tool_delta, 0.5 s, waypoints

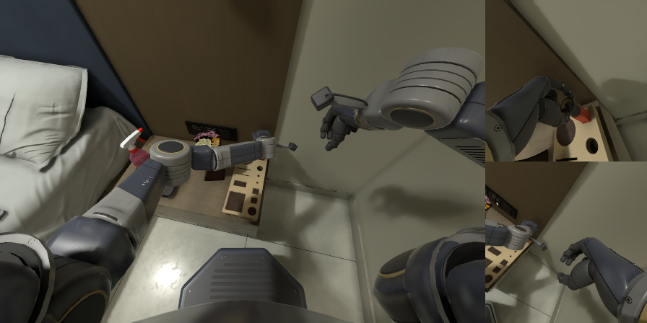R 213 327 297, 0 100 0, 14 0 99, 23, tips 15 28 124, 24 66 125, 7 66 125, -10 40 66, -22 40 59. L 97 632 533, 0 98 21, -4 21 -98, 11, tips 2 -29 124, 30 -65 126, 6 -45 70, -10 -42 62, -21 -41 56. Base. Head 0 54. Camera 757, 0 82 58, 100 0 0

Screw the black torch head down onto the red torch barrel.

Rt500500500i500500500m500500500r500500500l500500500 L500500500500500500503t497504500i502496500m500500499r500500499l500500500 B500500500
